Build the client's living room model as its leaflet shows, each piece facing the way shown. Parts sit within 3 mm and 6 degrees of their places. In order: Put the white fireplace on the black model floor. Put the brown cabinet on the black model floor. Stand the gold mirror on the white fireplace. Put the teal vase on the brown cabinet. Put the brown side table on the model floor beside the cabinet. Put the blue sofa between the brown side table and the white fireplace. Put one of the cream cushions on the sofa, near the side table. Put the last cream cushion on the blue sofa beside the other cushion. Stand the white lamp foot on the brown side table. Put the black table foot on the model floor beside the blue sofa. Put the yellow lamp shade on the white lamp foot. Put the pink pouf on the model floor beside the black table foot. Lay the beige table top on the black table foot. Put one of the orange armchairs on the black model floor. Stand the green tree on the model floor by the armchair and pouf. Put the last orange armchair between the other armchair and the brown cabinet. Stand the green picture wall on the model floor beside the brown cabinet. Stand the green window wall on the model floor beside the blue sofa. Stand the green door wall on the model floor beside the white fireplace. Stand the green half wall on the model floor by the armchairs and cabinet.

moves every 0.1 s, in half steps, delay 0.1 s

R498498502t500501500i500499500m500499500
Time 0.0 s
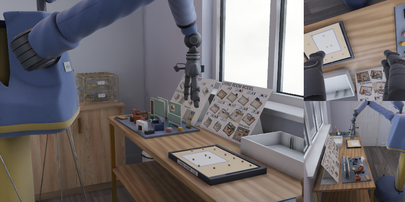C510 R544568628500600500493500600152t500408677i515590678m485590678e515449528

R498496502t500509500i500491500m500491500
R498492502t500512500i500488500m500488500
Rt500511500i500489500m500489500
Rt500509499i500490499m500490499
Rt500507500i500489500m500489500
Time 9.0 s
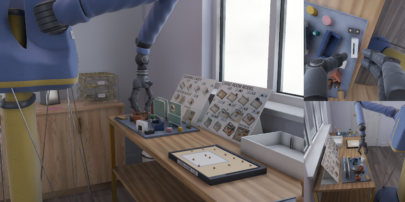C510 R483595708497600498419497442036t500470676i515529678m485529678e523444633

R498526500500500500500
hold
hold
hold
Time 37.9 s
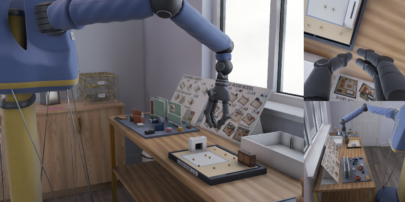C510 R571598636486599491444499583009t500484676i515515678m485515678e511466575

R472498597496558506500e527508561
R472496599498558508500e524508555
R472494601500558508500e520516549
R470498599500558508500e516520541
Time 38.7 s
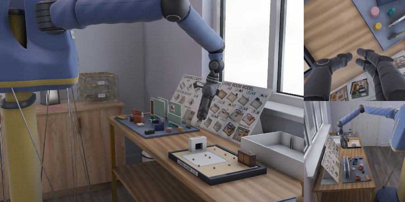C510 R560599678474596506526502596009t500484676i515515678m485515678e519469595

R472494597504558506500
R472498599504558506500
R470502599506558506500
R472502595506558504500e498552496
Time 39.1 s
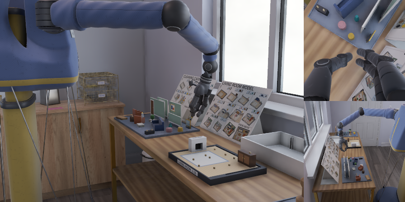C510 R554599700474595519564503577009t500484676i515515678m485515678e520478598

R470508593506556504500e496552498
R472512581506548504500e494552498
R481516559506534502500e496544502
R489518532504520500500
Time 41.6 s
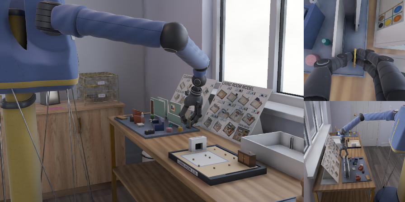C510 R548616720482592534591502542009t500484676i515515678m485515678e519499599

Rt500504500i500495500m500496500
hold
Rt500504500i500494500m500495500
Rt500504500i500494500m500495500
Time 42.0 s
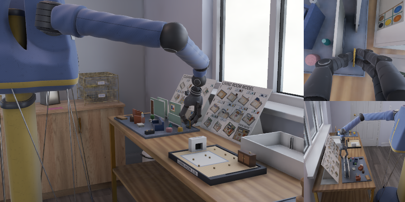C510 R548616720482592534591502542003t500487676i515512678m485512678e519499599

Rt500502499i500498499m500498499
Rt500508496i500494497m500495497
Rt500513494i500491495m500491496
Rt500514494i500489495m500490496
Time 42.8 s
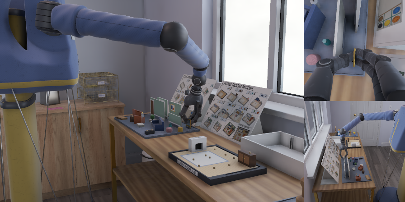C510 R548614720482592534591502542000t500489676i515510678m485511678e519499599

R498472500
R498482500
hold
hold
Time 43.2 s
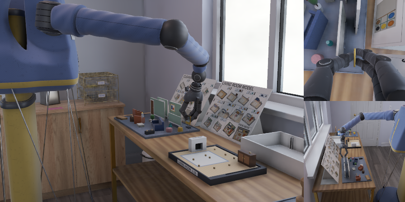C510 R548610720483592534591502542000t500489676i515510678m485511678e519496598

hold
R498474498500498500500
R499448488498494500500
R498430462496482502500e503446488
R497426434494470502500e503432484
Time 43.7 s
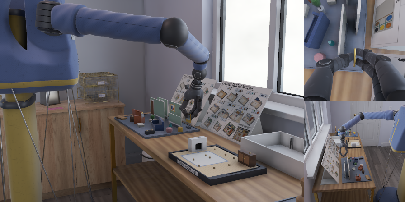C510 R548605719482593533590502544000t500489676i515510678m485511678e519494596

R498440406492460502500e501430480
R497464388490452502500
R497482380488448501500
R497490380486448501500
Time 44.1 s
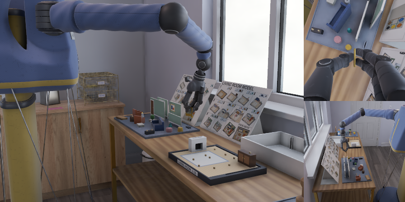C510 R547594700474594523574504567000t500489676i515510678m485511678e518479590

R497496380486448501500e500456496
R497496380486448499500e496458492
R495496380486448497500e494460490
R493498378486446495500e491466482
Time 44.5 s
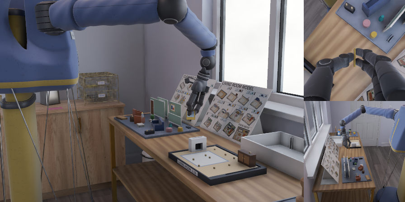C510 R547593674470595504545510589000t500489676i515510678m485511678e516470586

R493496378488446493500e485464471
R491500376488448493500e480472461
R493496378488448493500e476476455
R495496378488448491500e472470453
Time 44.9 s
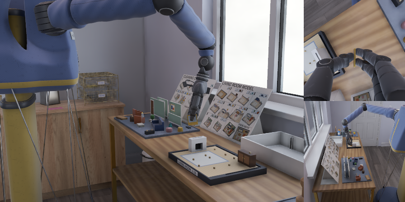C510 R546593647476596487509516598000t500489676i515510678m485511678e512463578

R493500380490450492500e470454457
R493502390492454492500e468456457
R494504416494464494500
R494508444494476494500
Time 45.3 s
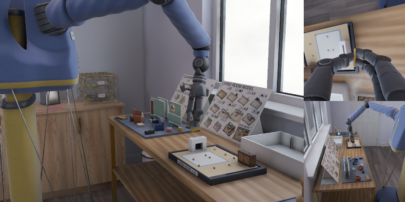C510 R546593622489596475475522594000t500489676i515510678m485511678e505454567

R497506472496488496500
hold
Ri500489495m500489495
hold
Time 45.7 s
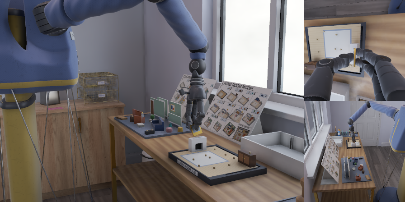C510 R545595614494596472465525591000t500489676i515510678m485511678e502453563

hold
hold
R496502498
R496506494502498500500
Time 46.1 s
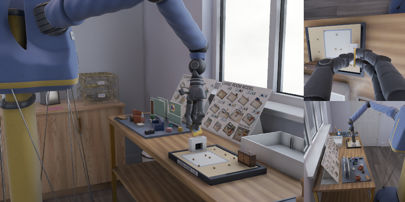C510 R545595614494596471466525591000t500489676i515510678m485510678e502453563

R498506496
hold
R498498504
R496498506
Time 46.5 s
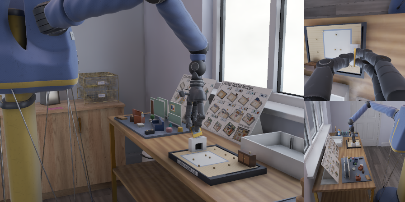C510 R545597613494596472465524590000t500489676i515510678m485510678e501454562

R496498506
R496498506
R496498506
R496498506502500500500
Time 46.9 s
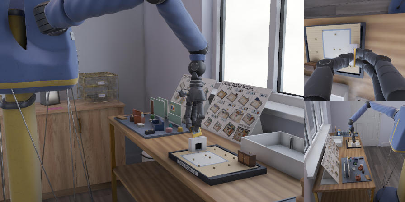C510 R545597614494596472465524590000t500489676i515510678m485510678e502455562

R498496500506500504500
R502496494512500509500
R504498490519500513500
R505498486523498515500
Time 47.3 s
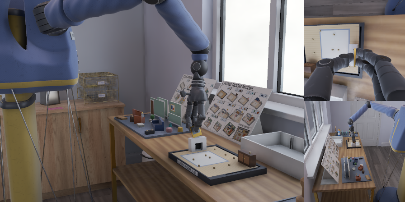C510 R545597613490597478464517592000t500489676i515510678m485510678e500455560

R503498486521498513500
R500498490518498507500
R500498498512500503500
R498496500
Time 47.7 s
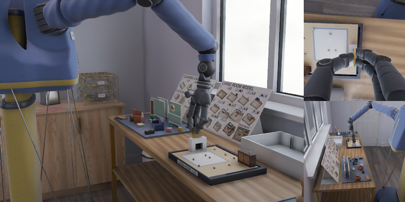C510 R546597611483598492462501592000t500489676i515510678m485510678e495458552

hold
hold
R494496498502498500500
R492496496502498502500
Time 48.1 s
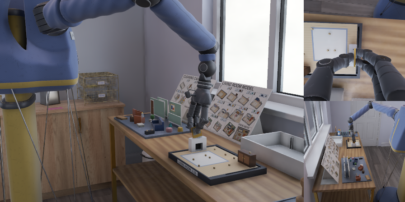C510 R546597611482598493462499592000t500489676i515510678m485510678e494458551

R496498498500500508500e515500519
R504500502497500514500e530502537
R508502504495500516500
R508504504493500516500
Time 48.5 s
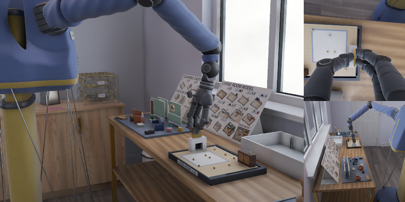C510 R546598610476597493461497592000t500489676i515510678m485510677e496458554

R506504504493500514500
R504504504495500512500
R500504504496500508500
R500502504496500506500
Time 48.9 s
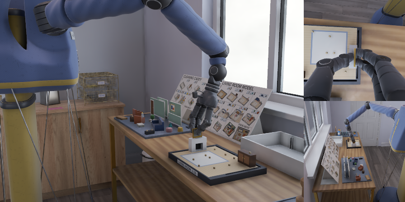C510 R547599611466594490462496592000t500489676i515510678m485510677e503459562

hold
R498498502
hold
hold
Rt500509496i500491496m500492496
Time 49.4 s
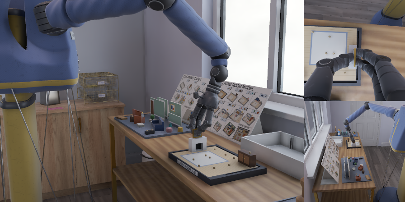C510 R548600611464593489462497592000t500489676i515510678m485510677e505460566

Rt500503499i500497499m500497499
Rt500499500i500501500m500501500
Rt500498500i500502500m500502500
Rt500497500i500503500m500503500
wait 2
Rt500499500i500502500m500501500
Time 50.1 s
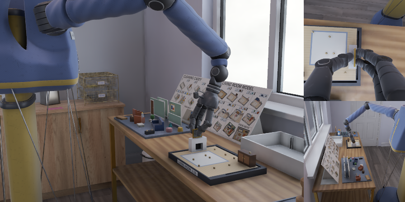C510 R548600611464593489462497592005t500486676i515513678m485514678e505460566

R498492502t500498500i500502500m500501500
R498474502e498486500
R498452504t500495500i500504499m500504500e494478496
R493440516500500498500t500489500i500511499m500511500e494472498
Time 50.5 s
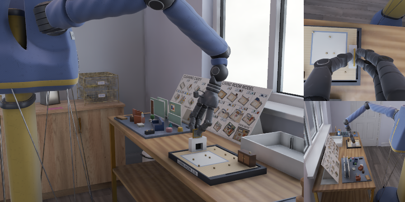C510 R548598611465593489462497592008t500484676i515515678m485515678e504459565

R488442536502500496500i500510500
R479464573502500494500
R473484609504500492500
R469496627504500490500e523506535
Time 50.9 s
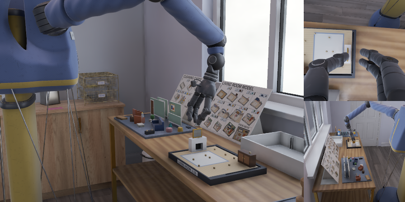C510 R546588619468594490462497592028t500474676i515524678m485524678e503453564

R468496631505502488500e522500537
R466496629507502488500e524506541
R466496629507500488500e526510545
R466496629507500488500e528508551
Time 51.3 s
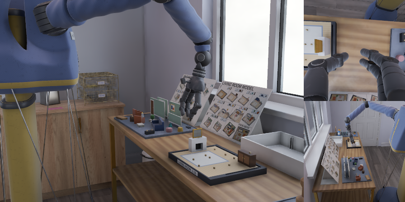C510 R540587646475597492462498592030t500473676i515525678m485526678e508453573

R466498629507502488500e530510557
R466496629507502488500e529512561
R466498629507500488500e529510565
R466498629507500488500e529510573
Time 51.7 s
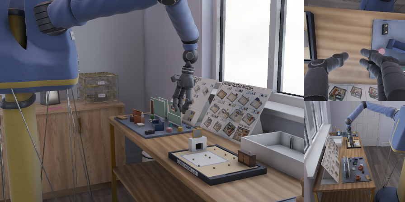C510 R534587674484599496462498593030t500473676i515525678m485526678e514454586

R469496627507500488500e529512579
R469498615506500490500e525514577
R474498601506502490500e519510569
R478502581504502492500
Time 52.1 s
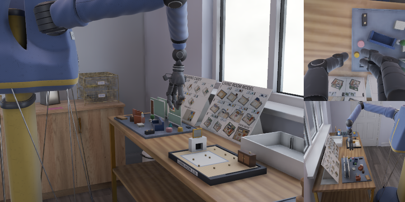C510 R528587700492600499462498592030t500473676i515525678m485526678e521455604

R483504563504500494500
R486512553504500494500
R486522547502500494500
R488536538
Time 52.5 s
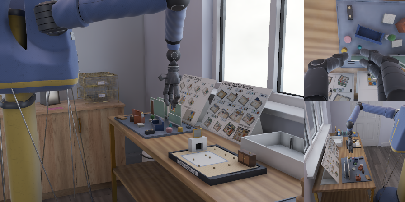C510 R524589715497600502463497593030t500473676i515525678m485526678e524458616

R491548526502500498500e507534526
R495554512502500498500
R496554504
R496552500
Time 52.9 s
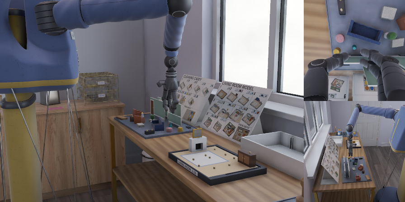C510 R523599721498600502463497593030t500473676i515525678m485526678e525464623

R496546500
R498526502
hold
hold
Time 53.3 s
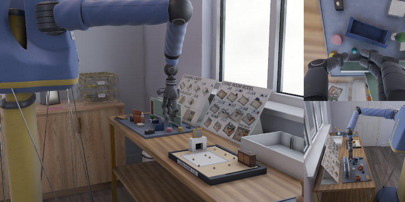C510 R523608721498600502463497593030t500473676i515525678m485526678e526471624

hold
R498518500
R498536500e502528502
R498546500
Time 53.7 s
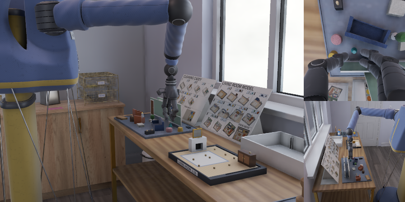C510 R523610721499600503463497593030t500473676i515525678m485526678e526472624

R500542500e500530504
R498536502502500498500e500528504
R496526502e500520504
R494518500
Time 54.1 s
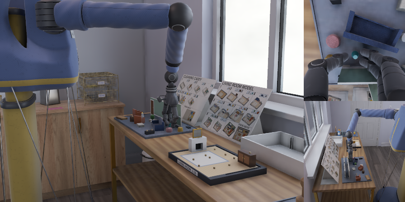C510 R523619721499600503463497593030t500473676i515525678m485526678e526478625

Rt500499501
hold
Rt500506501i500492500m500492500
Rt500510501i500489500m500489500
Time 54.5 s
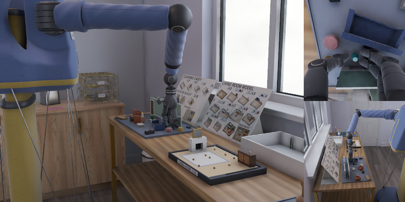C510 R523621720499600503462497593029t500474676i515525678m485526678e526479626

Rt500504501i500497500m500497500
Rt500505499i500497499m500497499
Rt500510497i500493498m500493498
Rt500515494i500488496m500488496
